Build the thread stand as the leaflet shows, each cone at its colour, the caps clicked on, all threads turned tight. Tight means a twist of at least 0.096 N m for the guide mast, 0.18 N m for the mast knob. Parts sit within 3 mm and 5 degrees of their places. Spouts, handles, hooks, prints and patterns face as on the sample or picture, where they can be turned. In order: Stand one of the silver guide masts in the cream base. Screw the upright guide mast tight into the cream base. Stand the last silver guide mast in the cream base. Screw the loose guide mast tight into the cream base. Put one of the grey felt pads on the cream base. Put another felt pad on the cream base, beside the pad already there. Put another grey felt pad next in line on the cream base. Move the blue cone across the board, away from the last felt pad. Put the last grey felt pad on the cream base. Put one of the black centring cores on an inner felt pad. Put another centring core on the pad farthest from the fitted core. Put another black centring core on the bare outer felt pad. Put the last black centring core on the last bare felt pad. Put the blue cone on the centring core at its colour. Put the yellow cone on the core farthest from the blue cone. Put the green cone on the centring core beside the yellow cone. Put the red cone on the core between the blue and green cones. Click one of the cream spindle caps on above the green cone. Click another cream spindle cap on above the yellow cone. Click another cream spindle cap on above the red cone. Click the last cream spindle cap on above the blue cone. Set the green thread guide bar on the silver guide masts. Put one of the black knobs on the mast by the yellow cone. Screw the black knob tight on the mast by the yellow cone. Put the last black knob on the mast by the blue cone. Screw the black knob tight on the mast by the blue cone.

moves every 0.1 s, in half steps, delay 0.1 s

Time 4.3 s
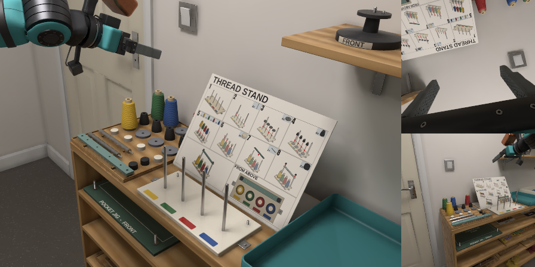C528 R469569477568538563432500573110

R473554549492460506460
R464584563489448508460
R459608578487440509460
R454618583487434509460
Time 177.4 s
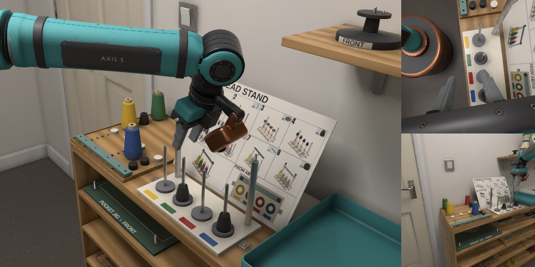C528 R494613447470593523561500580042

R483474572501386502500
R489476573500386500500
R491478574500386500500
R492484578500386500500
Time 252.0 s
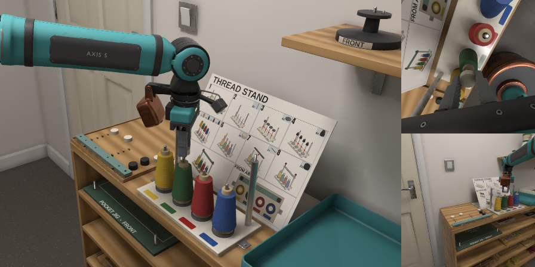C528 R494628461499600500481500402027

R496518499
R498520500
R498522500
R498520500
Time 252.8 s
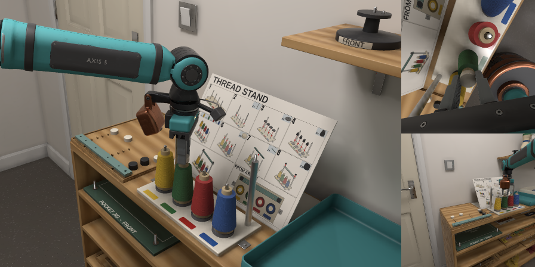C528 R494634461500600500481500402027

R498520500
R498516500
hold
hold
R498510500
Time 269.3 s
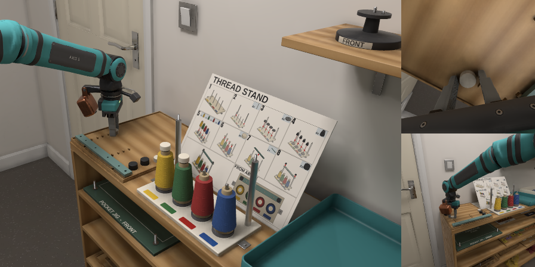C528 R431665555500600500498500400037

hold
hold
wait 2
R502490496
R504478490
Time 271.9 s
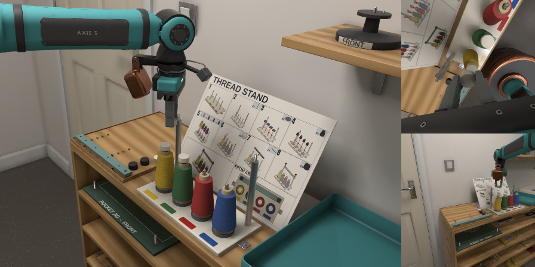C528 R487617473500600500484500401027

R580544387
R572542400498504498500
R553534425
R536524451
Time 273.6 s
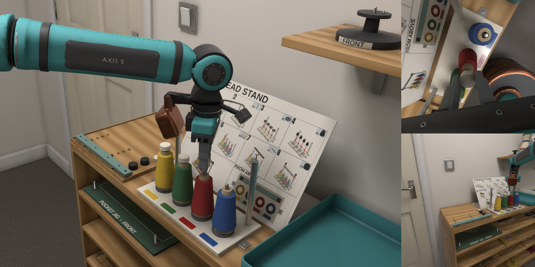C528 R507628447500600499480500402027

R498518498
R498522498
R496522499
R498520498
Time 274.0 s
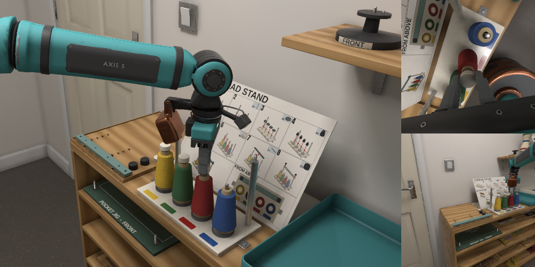C528 R507632447500600499480499402027

R498520500
R498516500
R498520500
R496520501
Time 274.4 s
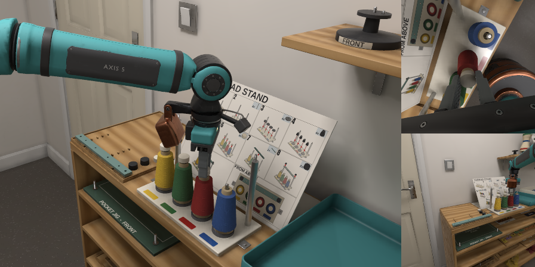C528 R507633447501600500480500402027

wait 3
R496510501
R496506501
R496500501
R496498501
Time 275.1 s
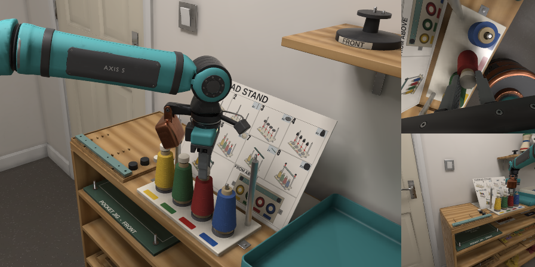C528 R507634447500600499480499402027

R496496501
R496496501502500500510
hold
hold
hold
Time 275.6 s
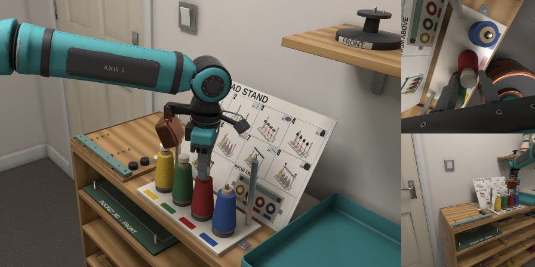C528 R507634447500600500480500402037

R498496498
R498488498
R496478499
R488460502500500498500
R477446507499500496500
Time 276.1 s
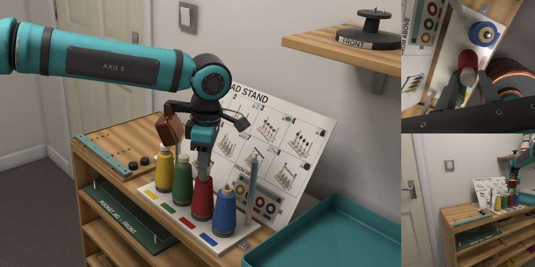C528 R507632447500600500480500402037

R450440514498500492500
R423446524498500490500
R397462537497500486500
R385478548497500484500
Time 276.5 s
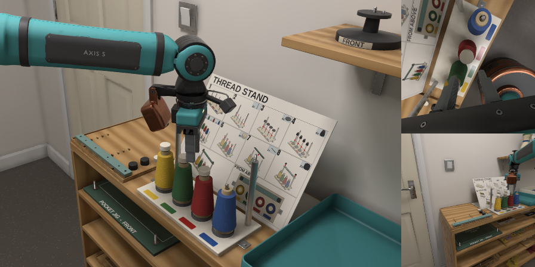C528 R498623450505600499480500402037

R389498566496498482500
R401512584496498480500
R421526602496500480500
R437538615496500482500
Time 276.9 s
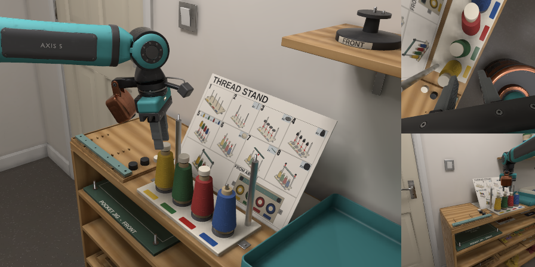C528 R479623462516599496480499402037

R457550621499500484500
R472562622499500484500
R488572619499500484500
R498582617499500486500
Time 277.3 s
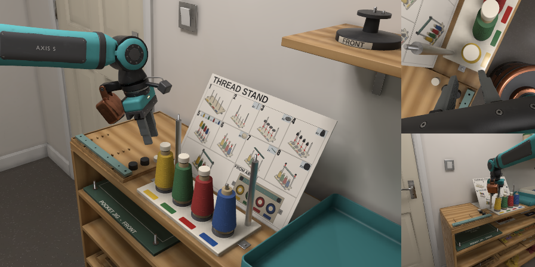C528 R472632483526596494480499402037

R505586611500498488500
R508584605500498490500
R506574591500498492500
R505564576498500492500
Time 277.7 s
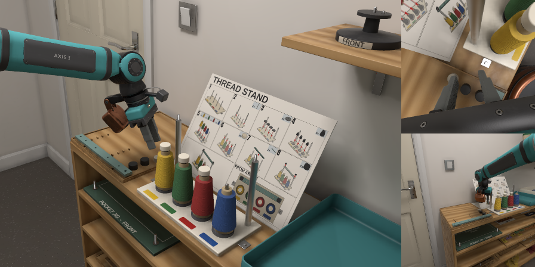C528 R473647502534594493480500402037

R501546557
R500530539
R500514518
hold
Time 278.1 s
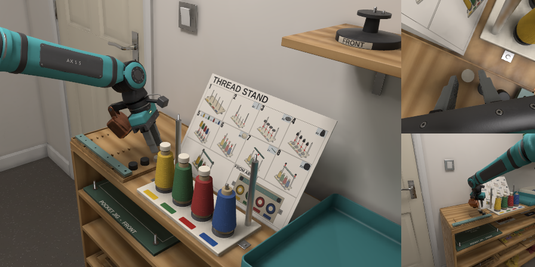C528 R473655512536593492480499402037

hold
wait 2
R498502500502500498500
R500508500
R500520498
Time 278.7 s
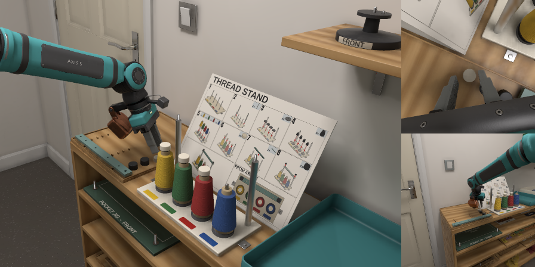C528 R473656513536593492480500402037

R500530498500498500500
R500536498
R498534498
R498524498
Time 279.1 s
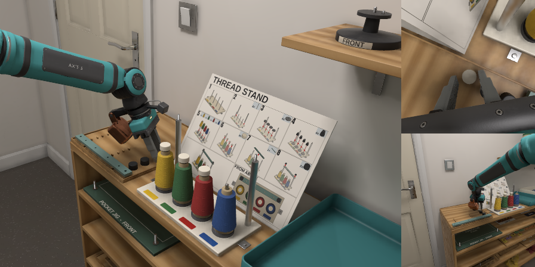C528 R473661513537593493481500402037

R498514500
hold
hold
hold
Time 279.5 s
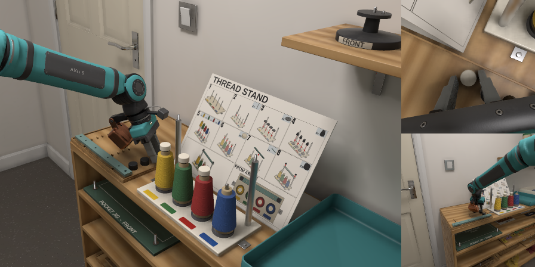C528 R473664513537593493481500402037

R498498498500500500480
hold
hold
hold
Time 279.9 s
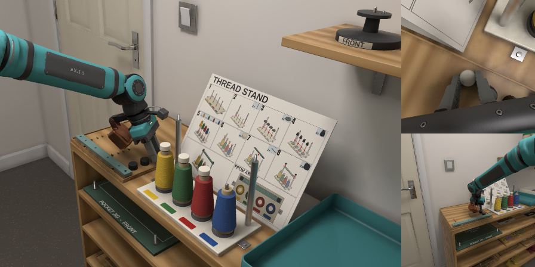C528 R473664513537593493481500402027

hold
R499490496
R499478494
R499456482
R500436467
R500416447
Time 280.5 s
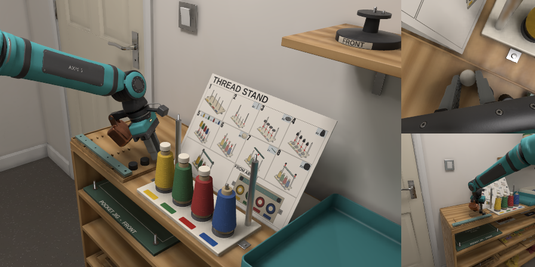C528 R473660511537593493481500402027

R499402431
R499396421
R500392414
R501392410
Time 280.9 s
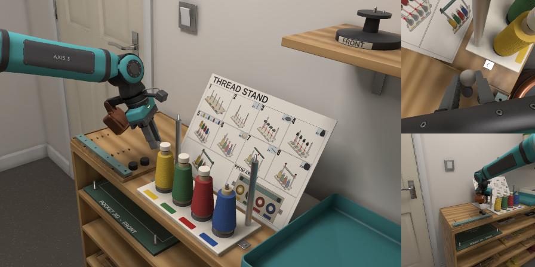C528 R473644499537593493481500402027

R502392404
R507398401
R517408399
R537432397
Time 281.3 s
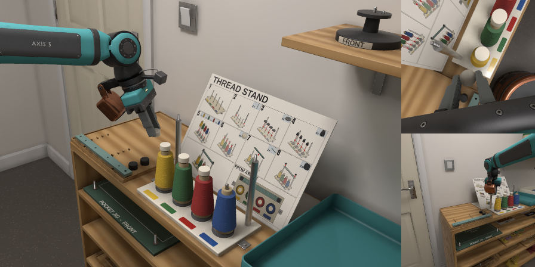C528 R474626483537593494481501402027

R557458393
R579486391
R595502390
R604516393
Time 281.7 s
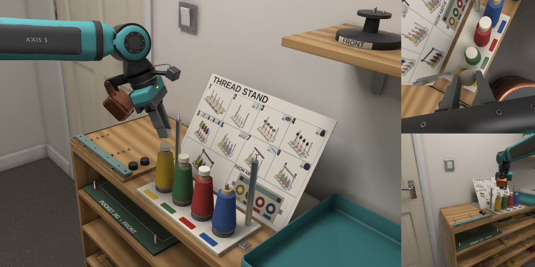C528 R485619464536593494481501402027

R608520394
R607522398
R606524402
R598526414
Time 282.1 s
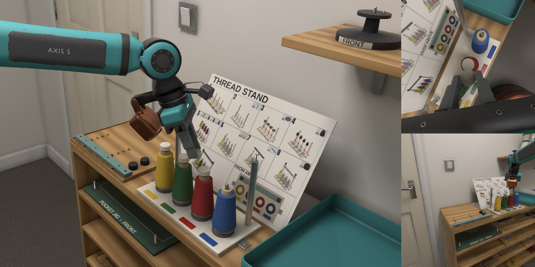C528 R503622446536593493481500402027

R584524427
R562518449
R540512466
hold
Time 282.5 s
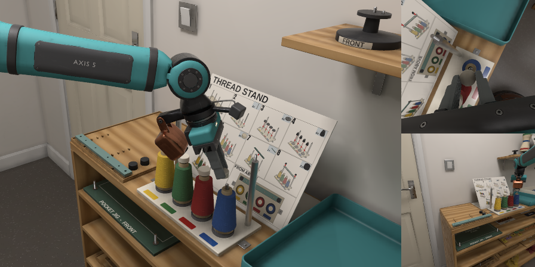C528 R518626434536593493481500402027

R507502493
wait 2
R498498500
R498500500
R498506500
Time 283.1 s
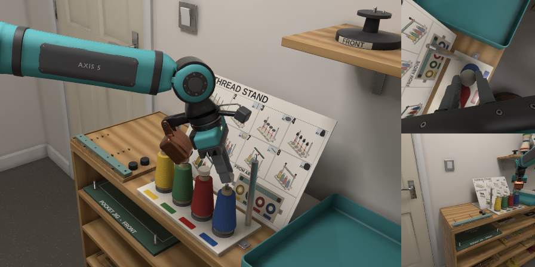C528 R519627433537593493481500402027

R498512500
R498518500
R498520500
R498522498
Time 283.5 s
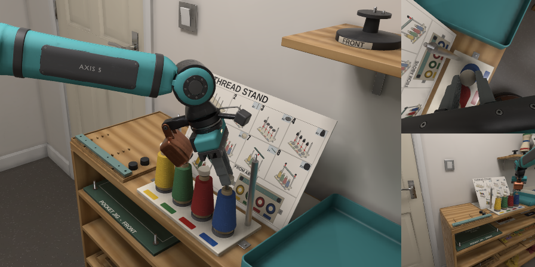C528 R520629433537593493481500402027

R498522498
R498522500
R498518500
R498522500
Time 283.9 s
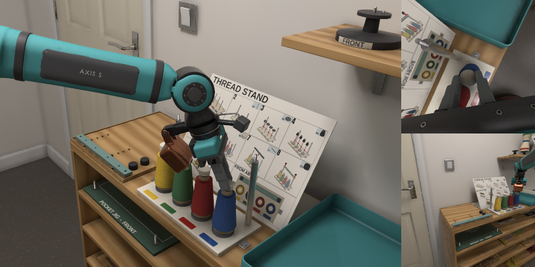C528 R520632433538592493481500402027

R498522500500502502500
hold
hold
hold
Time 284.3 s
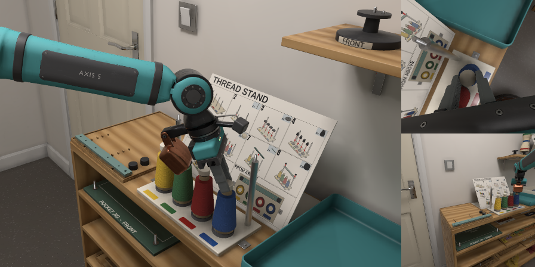C528 R519633433538592492480500402027

R498510500
R498506500
R498502500
R498498500
hold
R498496500500500500510
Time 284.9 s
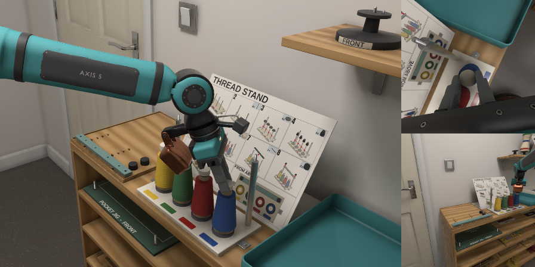C528 R519633433537592492480500402027

hold
hold
hold
hold
R496488499
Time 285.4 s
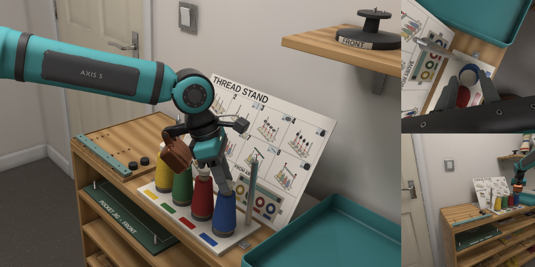C528 R520633433537592492480500402037

R492478500
R478462504
R460450512500502502500
R435448530501506504500
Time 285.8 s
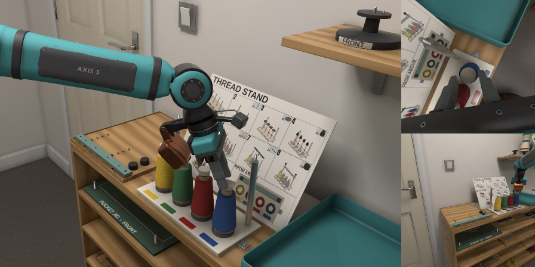C528 R518630434537592492480500402037

R414454550503510505500
R397470573504516509500
R389484590505520511500
R385496598504522514500
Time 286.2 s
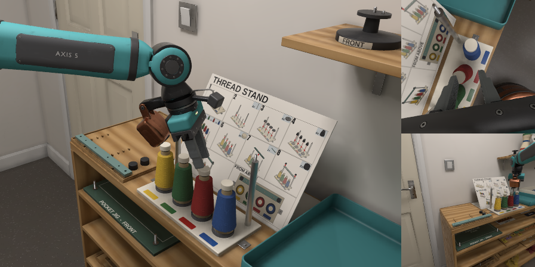C528 R503622443533594491473500404037

R384502603505524515500
R385510606508526516500
R389520608509530518500
R389532607510534520500
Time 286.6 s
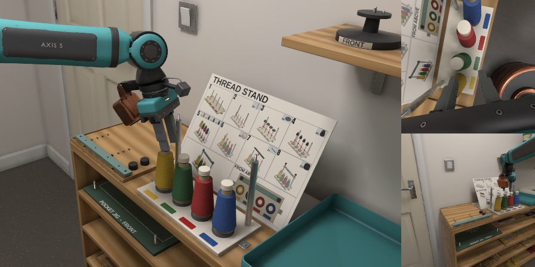C528 R484623461524597490459500409037

R392540609511536519500
R395548609512532518500
R398552608511528514500
R397554608511522512500
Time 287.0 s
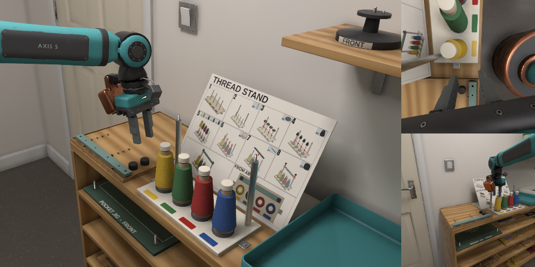C528 R465631480512599492442500419037

R398556607507516510500
R399556604506512508500
R401558602506512508500
R404558597508512506500
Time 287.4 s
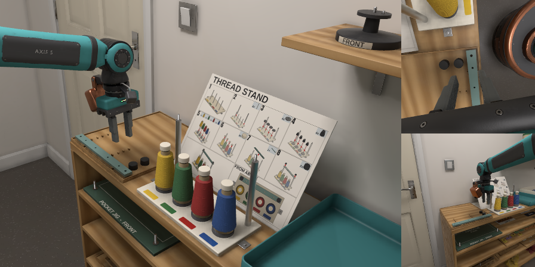C528 R448640498506600494434500425037

R406558590508512506500
R418552580508512506500
R428546567507512507500
R448534550506510506500
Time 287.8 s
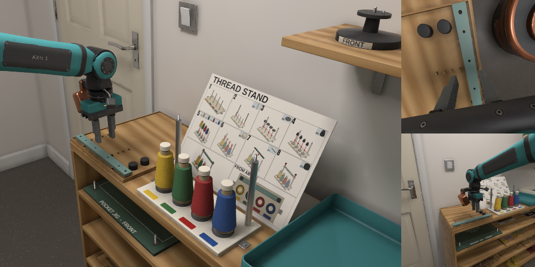C528 R433650514503600498428501430037

R463524533
R479512516503504503500
hold
hold
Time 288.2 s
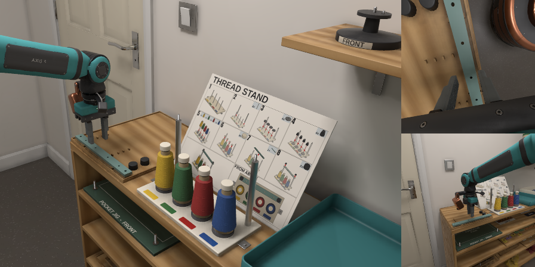C528 R426654519501600499426500433037

hold
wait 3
R501500499
hold
hold
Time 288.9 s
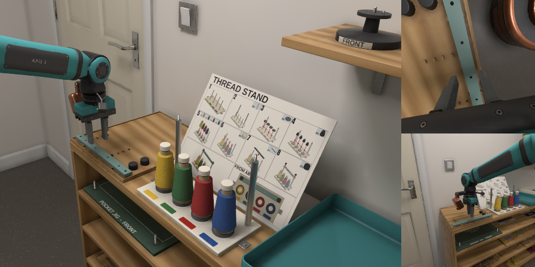C528 R427654519500600500425500433037

hold
R499502499
R499508499
R497522497
R498532496
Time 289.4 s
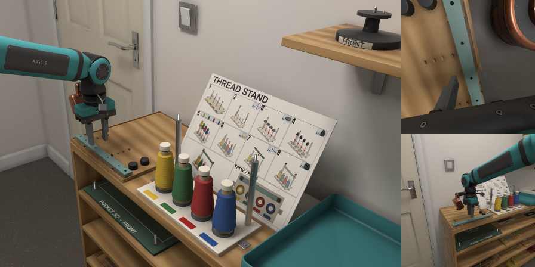C528 R427656519500600500425500433037

R500538497
R500538497
R499528499
R499516499
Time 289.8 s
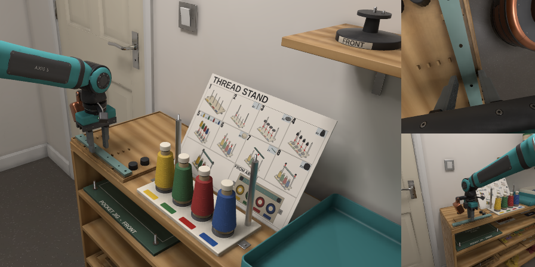C528 R427662519500600500425500433037

R499506499
hold
hold
hold
R499498499500500500479
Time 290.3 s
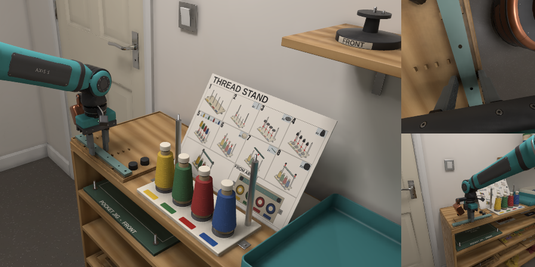C528 R427664519500600500425500433037

hold
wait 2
R499496499
R501488499
R503474500
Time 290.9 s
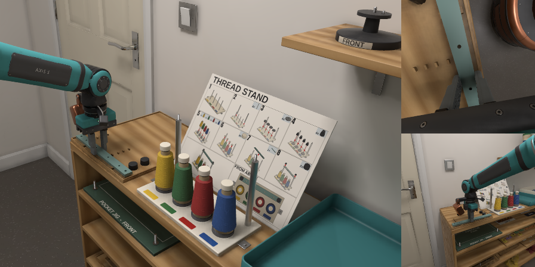C528 R427664519500600500425500433025

R511446499
R521420500
R539394495
R556382485
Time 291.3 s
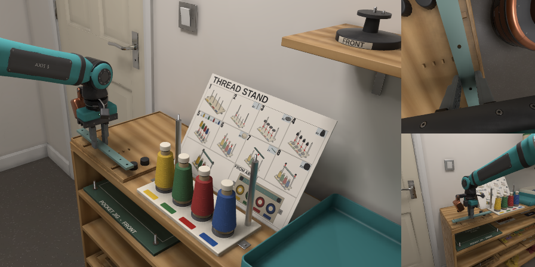C528 R428657519500600500425500433025

R575380470
R588386455
R600392442
R605396433
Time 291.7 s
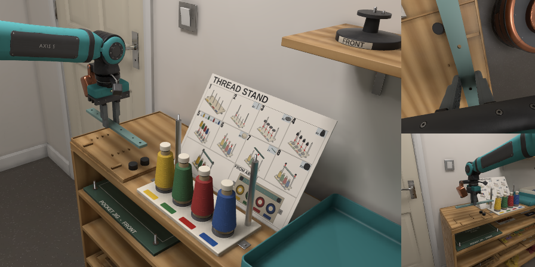C528 R440636515500600500425500433025

R609404426
R612416420
R616432413
R620444408
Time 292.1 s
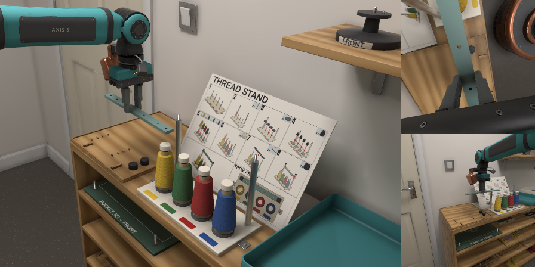C528 R459619503500600500425500433025

R624456404
R626466404
R629478404
R629490406
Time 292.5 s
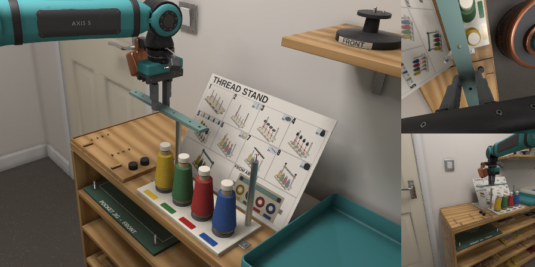C528 R480611487500600501425500433025

R621506415
R608516427
R582520447
R553516464
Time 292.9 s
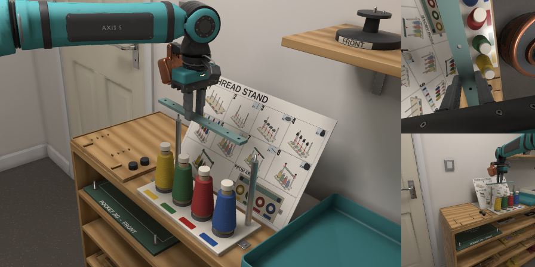C528 R502611472500600500425500433025

R527510481
hold
hold
hold
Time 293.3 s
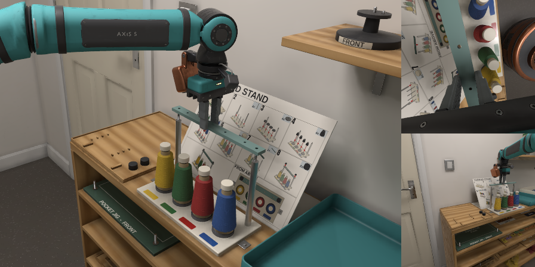C528 R509613468500600500425500433025

hold
hold
hold
R494496500
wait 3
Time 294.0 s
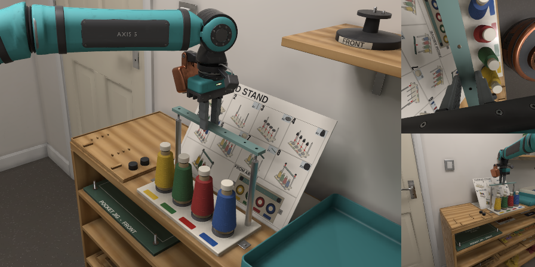C528 R509613468500600500425500433025

hold
R499498499
R499502499500498500500
R499506499
R497508500
R497510500
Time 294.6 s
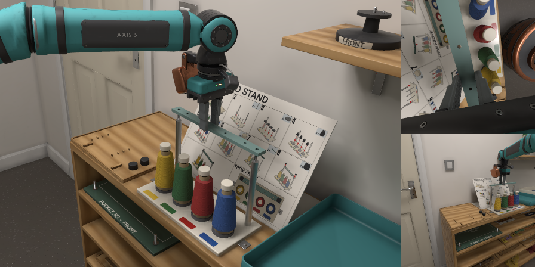C528 R509614468500600500426500433025

R497510500
R499512499
R499512499
R497512497
